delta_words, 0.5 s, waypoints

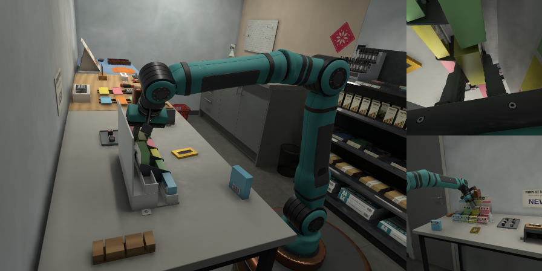R -165 333 749, -27 88 39, -91 -11 -39, 24. Base. Camera 453, 4 38 93, 99 -11 0

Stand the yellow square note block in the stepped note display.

R down 1 open 24 B500500500
